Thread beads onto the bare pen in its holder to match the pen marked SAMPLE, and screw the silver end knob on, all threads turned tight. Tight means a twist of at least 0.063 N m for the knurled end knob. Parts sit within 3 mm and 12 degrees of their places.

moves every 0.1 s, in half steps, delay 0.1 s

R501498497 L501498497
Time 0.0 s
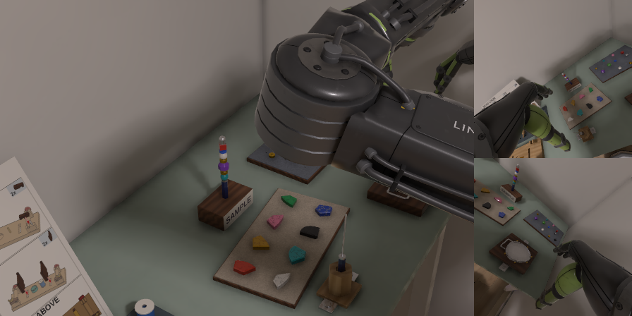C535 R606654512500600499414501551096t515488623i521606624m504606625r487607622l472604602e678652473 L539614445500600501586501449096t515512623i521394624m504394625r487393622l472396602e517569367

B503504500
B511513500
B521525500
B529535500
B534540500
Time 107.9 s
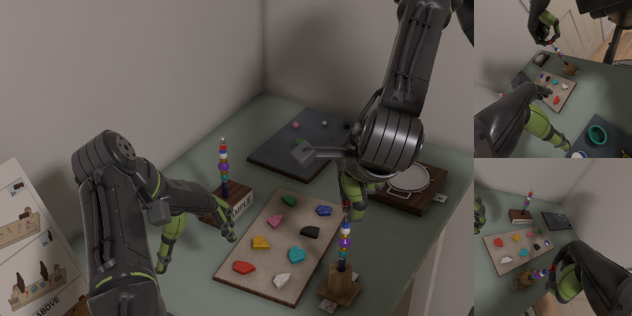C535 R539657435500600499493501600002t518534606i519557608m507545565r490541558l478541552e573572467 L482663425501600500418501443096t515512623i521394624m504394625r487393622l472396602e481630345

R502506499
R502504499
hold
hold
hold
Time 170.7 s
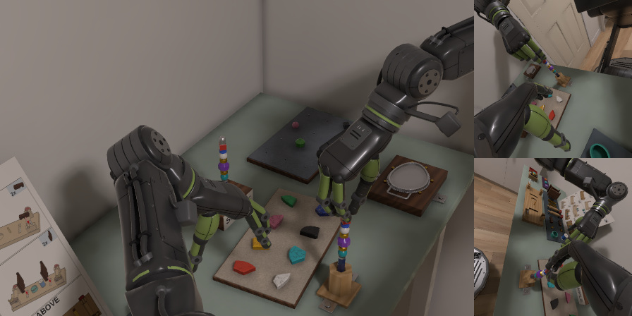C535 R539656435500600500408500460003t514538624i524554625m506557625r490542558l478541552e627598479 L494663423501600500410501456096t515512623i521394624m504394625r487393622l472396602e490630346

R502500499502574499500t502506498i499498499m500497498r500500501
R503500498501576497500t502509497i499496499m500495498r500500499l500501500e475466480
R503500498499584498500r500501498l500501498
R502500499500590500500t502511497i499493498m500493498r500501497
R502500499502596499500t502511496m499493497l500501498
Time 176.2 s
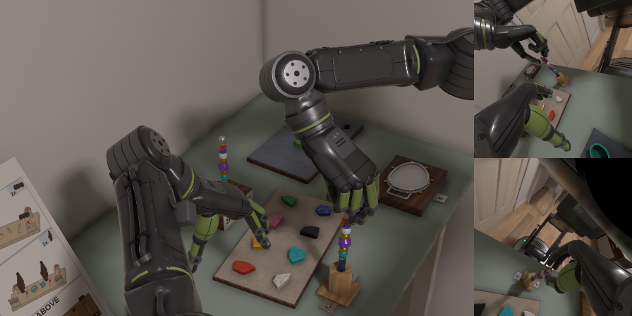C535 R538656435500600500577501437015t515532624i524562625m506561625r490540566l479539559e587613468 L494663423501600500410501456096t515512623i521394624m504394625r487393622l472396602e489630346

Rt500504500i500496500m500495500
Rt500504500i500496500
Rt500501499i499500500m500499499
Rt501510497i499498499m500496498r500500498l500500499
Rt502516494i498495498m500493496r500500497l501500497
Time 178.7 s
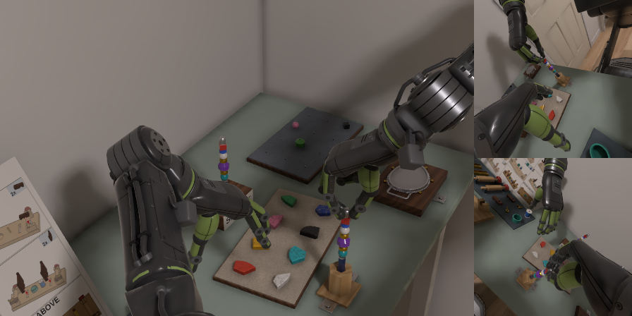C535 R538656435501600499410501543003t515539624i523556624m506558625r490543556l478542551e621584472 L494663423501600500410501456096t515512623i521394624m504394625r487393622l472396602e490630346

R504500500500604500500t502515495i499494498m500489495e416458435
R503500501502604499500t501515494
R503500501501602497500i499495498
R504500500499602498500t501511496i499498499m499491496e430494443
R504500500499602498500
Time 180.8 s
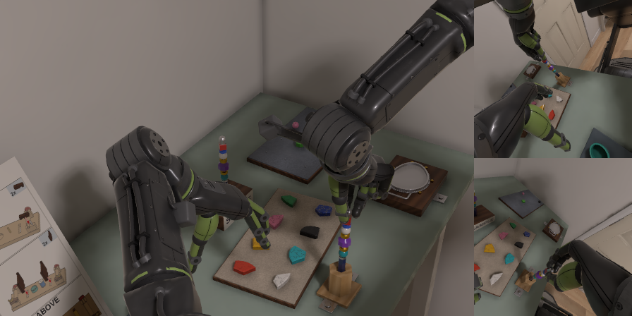C535 R538656435500600500546500589006t516536624i523559624m505556624r490543556l478542551e587577447 L494663423501600500410501456096t515512623i521394624m504394625r487393622l472396602e490630346

R504498502499398503500i500501500
R504498500499394503500i500499500
R503498501500394500500e573510562
R503498501500394500500t499498500i500501500m500503500r500498504l501498502
R503498501499394503500i500502501m501504501l501497503e588534567
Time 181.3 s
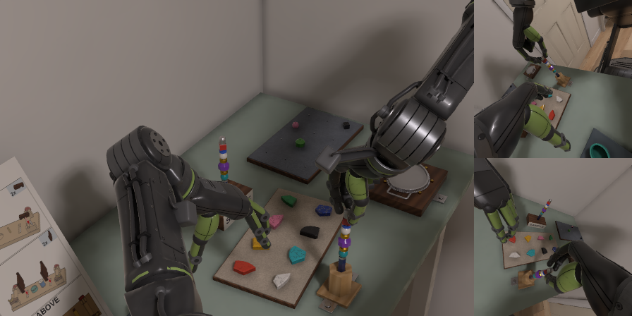C535 R539656435501600499456501590012t516533624i523561624m505560624r490543556l478542551e603576459 L494663423501600500410501456096t515512623i521394624m504394625r487393622l472396602e490630346

R502498499499394503500t499497501r500499503l500498505
R502498499499400503500i500502501r500499505l500499504
R501498502498410501500e563548543
R499498503498418501500r500499505
R499496498498424501500m500501501r500499503l501500502
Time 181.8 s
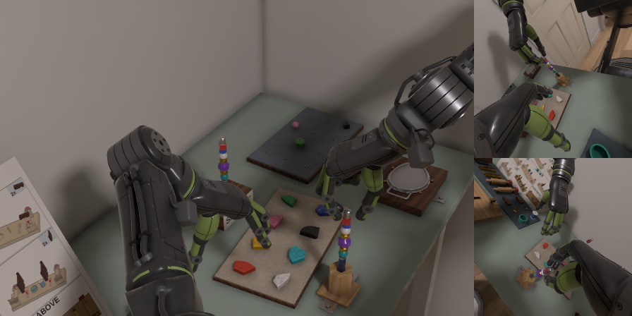C535 R539656436501600500400501509019t515530625i523564626m506563625r490541563l478539557e626590476 L494663423501600500410501456096t515512623i521394624m504394625r487393622l472396602e490630346

R499496498500426500500r500500502
R500498500501426502500m500501500r500500501e498576530
R500498500499420503500r500500501l500500501e483604532
R501500502500414500500l500500501e465604523
R501498502500406500500
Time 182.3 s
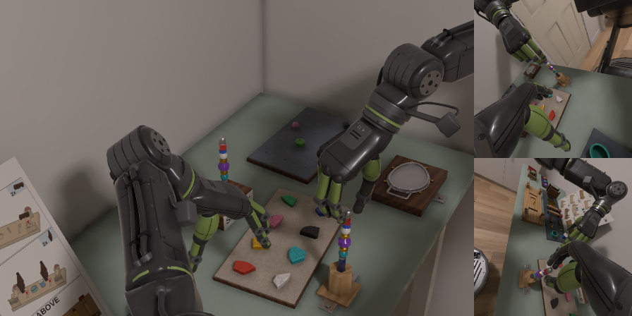C535 R538656435501600500415501448019t515530625i523564626m506564625r490540566l479539558e626605482 L494663423501600500410501456096t515512623i521394624m504394625r487393622l472396602e490630346

R499498498501398502500
R500498496501394502500
R500498496500392500500
R501498497500392500500e409504466
R501500497503392501500e408488457
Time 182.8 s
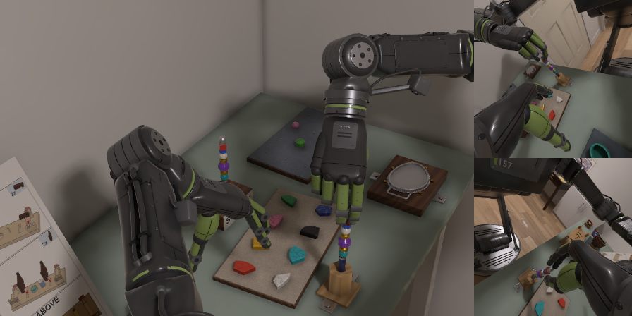C535 R538656436500600500492500400019t515530625i523564626m506564625r490540566l479539559e608619480 L494663423501600500410501456096t515512623i521394624m504394625r487393622l472396602e490630346

R499498498503402501500
R501498497503420501500e434490459
R501500497503438501500e455476467
R501498497503452501500e468470473
R502498499503468501500e481476481
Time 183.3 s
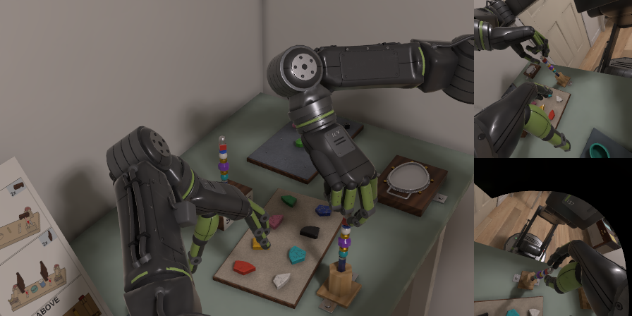C535 R538656435500600500567500426019t515530625i523564626m506564625r490540566l479539559e589616470 L494663423501600500410501456096t515512623i521394624m504394625r487393622l472396602e489630346

hold
hold
hold
R502498499500500500500t500506500i501494500m500495500
hold
Rt500506499i500494499
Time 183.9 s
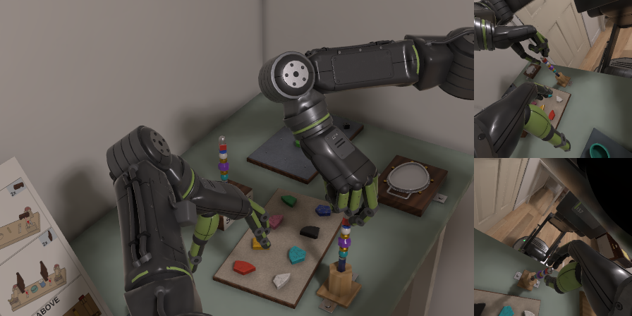C535 R538656435500600500577500437015t515532625i524561626m506562625r490540566l479539559e587613468 L494663423501600500410501456096t515512623i521394624m504394625r487393622l472396602e489630346

Rt500504499i500496499m500495500
Rt500504499m500499500
Rt501510497i499495499m500496498r500500498l500501499
Rt502518493i498492497m500494496r500500497l501500497
Ri498491497m500493496
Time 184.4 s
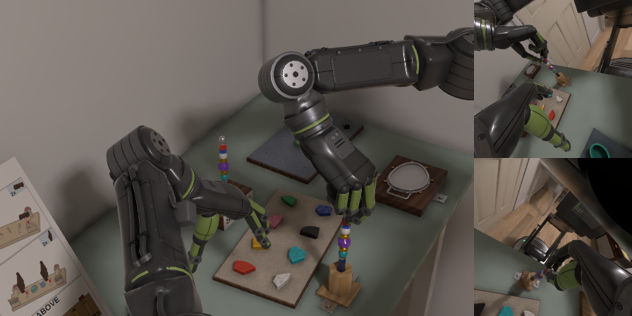C535 R538656435500600500577500436005t515538624i524556625m506558625r490540566l479539559e587613468 L494663423501600500410501456096t515512623i521394624m504394625r487393622l472396602e489630346

R503496501500514500500r500500497l501500497
R503496501500538500500t501514495m499493497r500500497
R504498500500564500500l500500498e542496528
R504498500500586500500t502514495r500500497l500500498
R503496501500598500500t503510497i498494498m500495498l500500498
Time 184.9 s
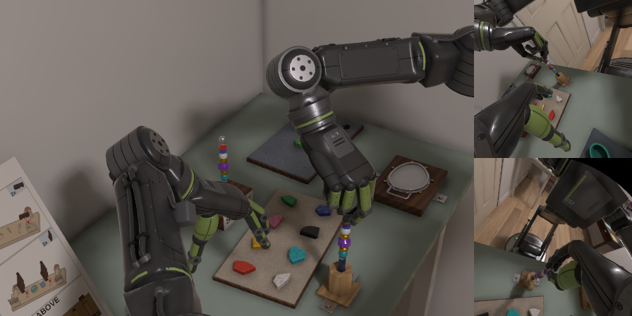C535 R538656435500600500558500418001t514540623i524555625m506558624r491540561l479539555e592613471 L493663423501600500410501456096t515512623i521394624m504394625r487393622l472396602e489630346

R503496501500602500500t505510497i498495498r500500497l500501498e581492538
R503496501500602500500t505509498i499497499l500501498
R503498498500602500500t505508497i499498499r499501498
R503498498500602500500l500501499e582472517
R502498499501600502500t504507498i500499500m500494498l500501499
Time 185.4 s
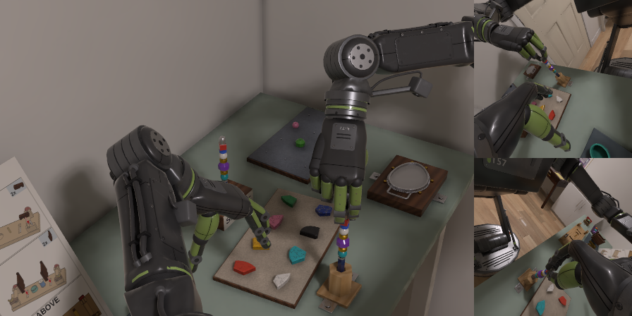C535 R538656435501600501469501405001t514540624i523553624m506560625r490540558l479540552e614610481 L494663423501600500410501456096t515512623i521394624m504394625r487393622l472396602e489630346

R500498500499594503500m500492497r500501499e559446496
R500500500498586501500t501510497i499497499r500502499l500501499
R500500500500580500500t500510497i499498499m499492497e522436479
R500500500502576499500t500508497m499492497
R500500500502574499500t501506498i501502501m499493497r500501499
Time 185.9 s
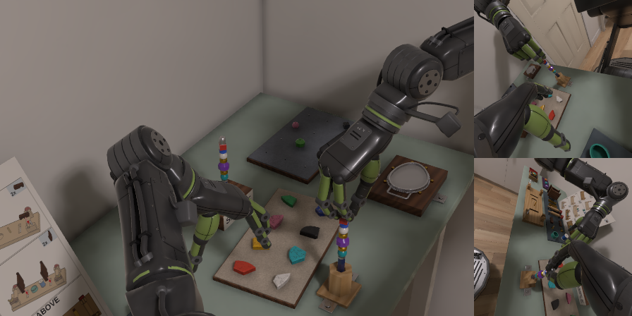C535 R539656435501600500408501460000t515540624i522550623m507562626r490542556l478542551e627596479 L494663423501600500410501456096t515512623i521394624m504394625r487393622l472396602e490630346

R502500499500574500500t500502499i501503501m500495498r500501500l500500501e484464479
R503498501500580500500r500500501
R502498499500586500500l501499502
R502500499502592499500r500499502
R502500499501598497500i500501500
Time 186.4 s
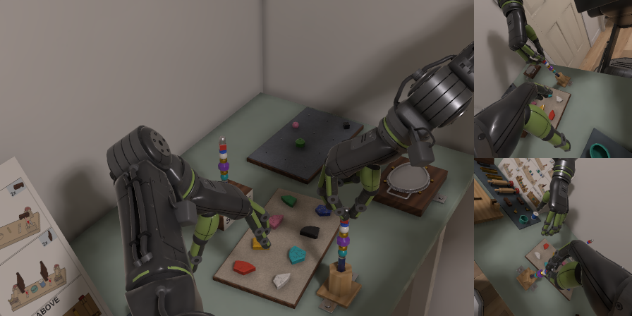C535 R539656435501600499405501531001t515540623i523552624m506561626r490542557l478542552e621584472 L494663423501600500410501456096t515512623i521394624m504394625r487393622l472396602e490630346

R503500501499602498500t501505499m500494498e415460438
R504500502500604500500t501506498i499500500r500501499l500500499
R505500504501604497500t502508497i499500500m499491496r500501498l500501499
R507500503500604496500i500501501m499492497e427492438
R508500505499604498500l500501499
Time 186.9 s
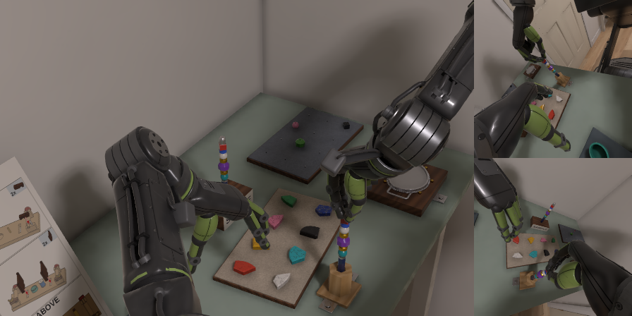C535 R537656434500600499478501597000t515541623i522548622m506561626r490543557l478541552e596575453 L493663422501600500410501456096t515512623i521394624m504394625r487393622l472396602e490630346

R509500504499604498500i501504502
R507500500499594498500
R504500500499576498500t501507498
R504500500499548498500e480508487
R506500498497522499500t501506498
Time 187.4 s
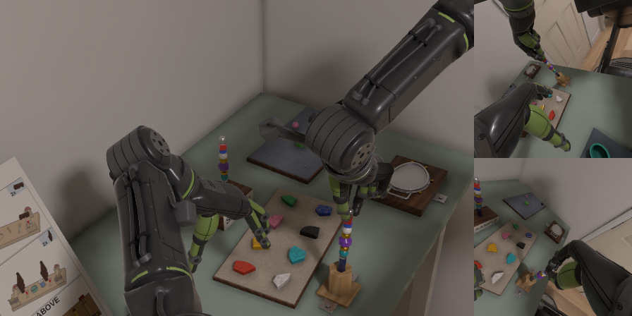C535 R538656435499600501556500583000t514540623i522547622m506560626r490543556l478542551e585577445 L493663423501600500410501456096t515512623i521394624m504394625r487393622l472396602e490630346

R509500499497506499500t502506498i501506502m500495498
hold
Rt502505498m500496498
R507500500497498499500t501502499i501503501m500498499
R507500500497494499500t499500500i500500501m500501500
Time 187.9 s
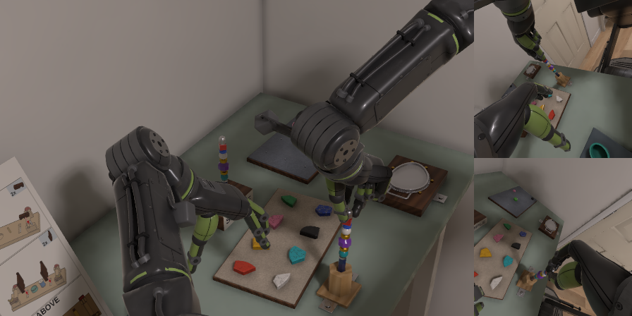C535 R537656435499600500560500580000t514540623i522547622m506560626r490543556l478542551e585577445 L493663423501600500410501456096t515512623i521394624m504394625r487393622l472396602e489630346

R508500502497478499500t500498500i500503500m500503500
R507500500498458501500t500496500i501505500m500505500
R507500500498434501500t501493500i502513502m500507500r500499502l500499502
R506500501498414501500t501492501i502518504m500502500r500497504e542486528
R504500500498402501500i502518504r500498506l501498506
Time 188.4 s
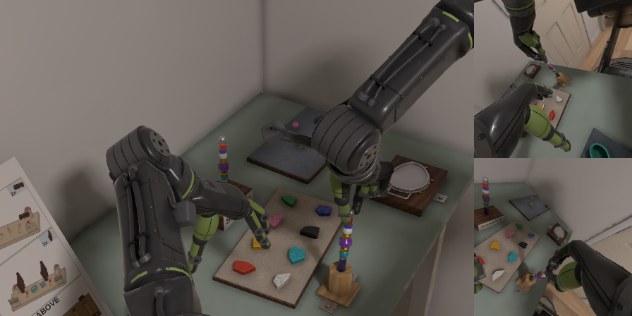C535 R538656435500600500526500597012t514533624i523555623m506566626r490542557l478542552e591575449 L494663423501600500410501456096t515512623i521394624m504394625r487393622l472396602e490630346

R502498499498400501500i500509502r500500504l500499503
R503498501500400500500t501499500i500501500r500500503l501497504
R503498501500400500500r500499503l501499503e575516561
R502498499498402501500r500499503l501499503
R502496499498402501500e583538563
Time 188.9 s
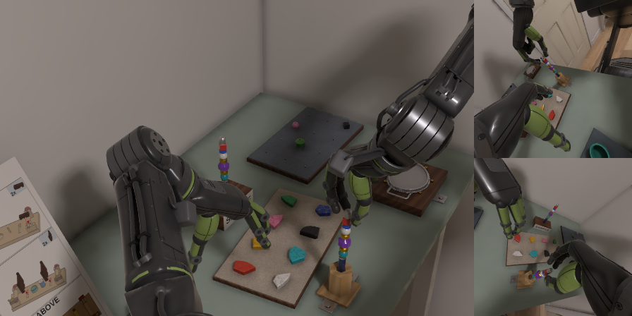C535 R539656435501600500445501584021t515529624i524565625m506565626r490540563l479538557e606577461 L494663423501600500410501456096t515512623i521394624m504394625r487393622l472396602e490630346

R500498500499404503500r500500502l500500501
R500498500499408503500
R500498500498412501500e555546538
R500496500498420501500
R499496498498426501500
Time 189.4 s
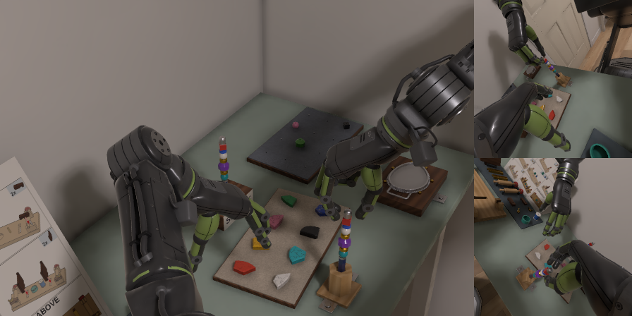C535 R538656436501600501400501503020t515529624i524565625m506565626r490540566l479539559e626590476 L494663423501600500410501456096t515512623i521394624m504394625r487393622l472396602e490630346

R499498498498426501500e504576533
R498498501498422501500e489600535
R501498502500422500500e478604528
R500498500501430502500
R501498497501440502500
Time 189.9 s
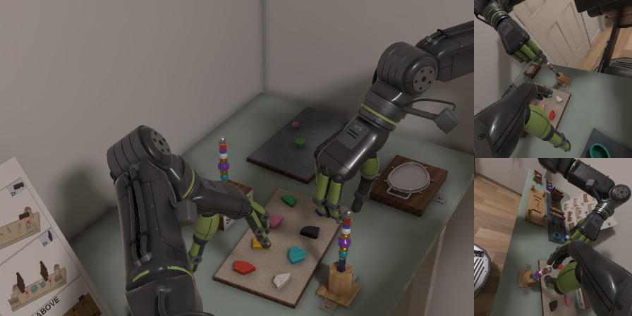C535 R538656436501600500422501438020t515529624i524565625m506565626r490540566l479539559e623611483 L494663423501600500410501456096t515512623i521394624m504394625r487393622l472396602e490630346

R504496495501450502500
R507498496500464500500
R504498500500482500500
R502498499500494500500
hold
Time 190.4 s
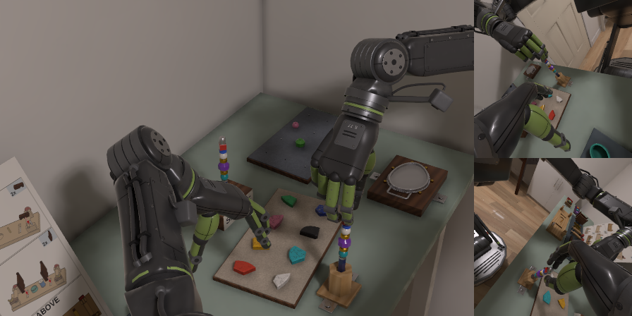C535 R539656436500600500446501416020t515529624i524565625m506565626r490540566l479539559e619615483 L494663423501600500410501456096t515512623i521394624m504394625r487393622l472396602e489630346

hold
Rt500505500i500496500m500494499
hold
Ri500496500
Rt500504500i500496500m500495500
Rt500504500i500496500
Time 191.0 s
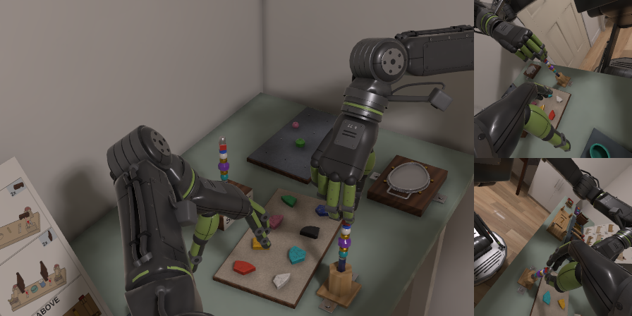C535 R539656435501600500446501416011t515534624i524561625m506559625r490540566l479539559e619615483 L494663423501600500410501456096t515512623i521394624m504394625r487393622l472396602e490630346

Rt500504500i500496500m500496500
Rt500504500i499495500m501500500
Rt500499500i499495500
Rt500504498i499498499m500498499r500501499
Rt501510497i499496498m499494498r500500498l500501498
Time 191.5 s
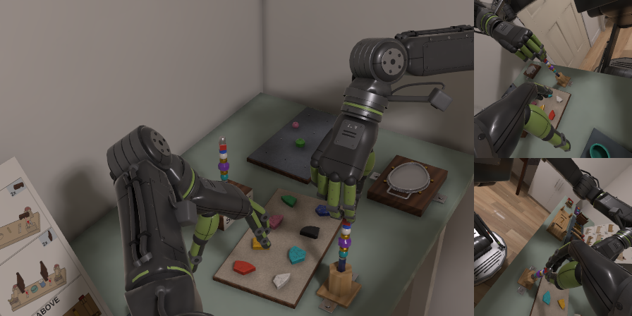C535 R539656435500600500446501416006t515536625i524557626m507557625r490540566l479539559e619615483 L494663423501600500410501456096t515512623i521394624m504394625r487393622l472396602e490630346

Rt501515495i499495497m499492497r500500497l501500497
Rr500500497
R502498499500508500500i498493497r500500497l501501497
R502498499500530500500r500500497l500500498
R502498499500554500500r500500497l500500498
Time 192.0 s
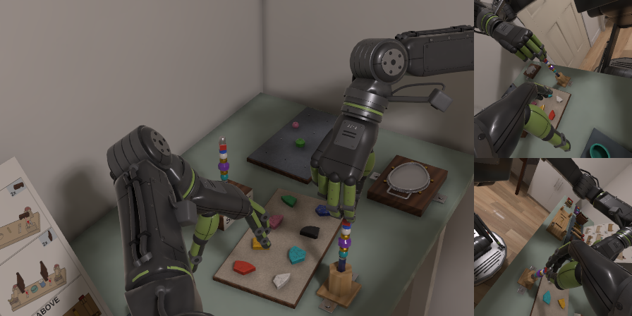C535 R539656436501600500444501417001t515539624i524557625m506554625r491540563l479539556e620615483 L494663423501600500410501456096t515512623i521394624m504394625r487393622l472396602e490630346

R503498498500570500500i498492498r500500497l500500498e537448495
R503498498500576500500e534420486
R503498498500578500500t503512496r499501497l500501498
R503500498500578500500e507442481
R503500501499578498500m500492496
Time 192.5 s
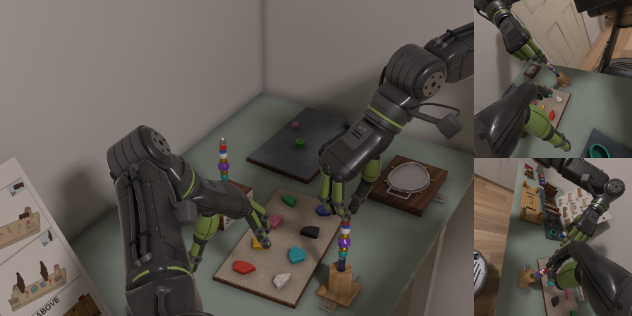C535 R539656435501600500404501472001t513540624i524556625m506556626r490540558l479540553e628598480 L494663423501600500410501456096t515512623i521394624m504394625r487393622l472396602e490630346

R503500501499582498500t505512496r500501499l500501499
R504500500502586499500
R504500500502590499500e440452465
R503502501499598498500t506512496m499489495r500501499l500501499
R504502502499604498500e414454443
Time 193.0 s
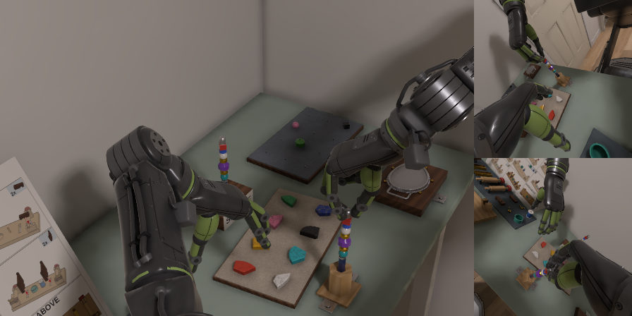C535 R539656435500600500412500548003t512539624i524556625m507558626r490541557l478541551e615586472 L494663423501600500410501456096t515512623i521394624m504394625r487393622l472396602e490630346

R504500500501604497500t507513496m499494497r500501499
R503498498501594497500m500499500r500501499
R502498496501578497500t506508498i499494498m500502501e437484453
R503500498500552500500t503508497m500499499
R504500500500524500500
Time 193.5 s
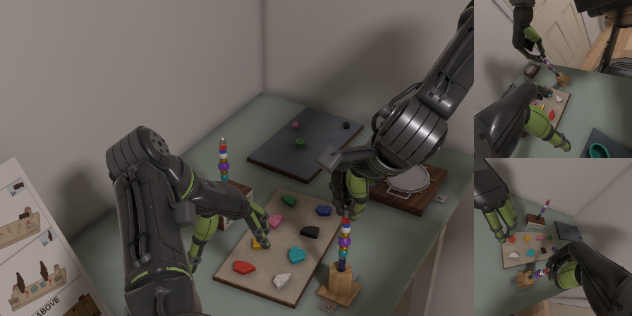C535 R539656435500600499472501596000t512540624i524558626m506552624r490543556l478542551e599580460 L493663423501600500410501456096t515512623i521394624m504394625r487393622l472396602e490630346

Rt503504499i498495498m500501500r499500500
Rr500500501l501499501
Rt505503499r500500502
R502498499500498500500t502502499i500498499m500499500r500500501l500500501
R502498499500496500500t500501499i501500500r500500499l500501499
